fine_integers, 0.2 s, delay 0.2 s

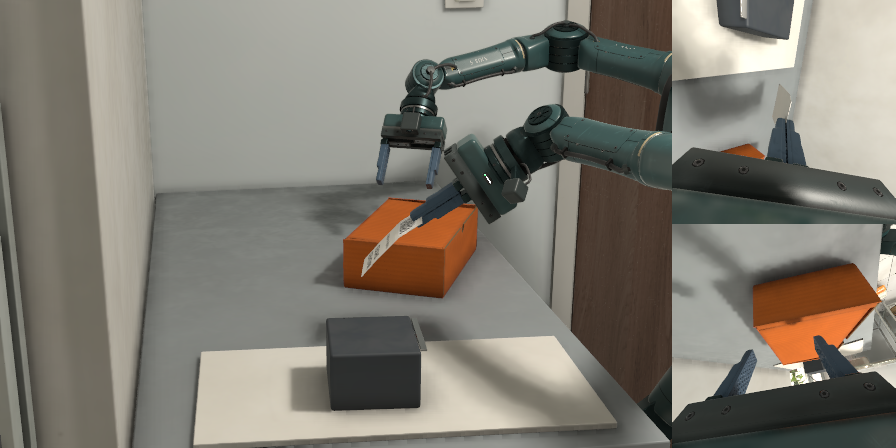R 581 -98 124, 7 65 -75, -100 9 -1, 80. L 495 332 187, 82 11 -56, 56 7 83, 0. Base. Camera 316 1696 600, 20 -93 -30, -98 -21 -1
58121,-9769,12382,-17110,18673,6304,8019,49527,33177,18658,15500,17533,9295,4,0,0,0

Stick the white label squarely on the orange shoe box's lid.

58431,-9504,9208,-16658,18947,6114,8019,50520,22826,18654,16045,16692,8856,14,1,17,0
